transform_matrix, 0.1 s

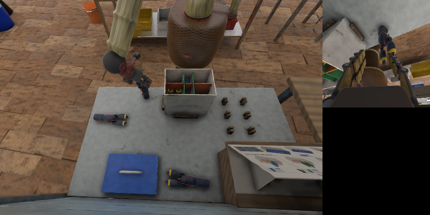R 512 -177 200, -45 7 -89, -15 -99 0, 60. Base. Camera 951 100 821, -44 -18 -88, -32 95 -4
matrix: 0.881 -0.153 -0.448 0.512 -0.137 -0.988 0.069 -0.177 -0.453 0.000 -0.892 0.200; gripper: 0.060
base: 0.000 0.000 0.000

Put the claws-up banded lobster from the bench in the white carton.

matrix: 0.889 -0.365 -0.278 0.497 -0.350 -0.931 0.101 -0.188 -0.295 0.007 -0.955 0.212
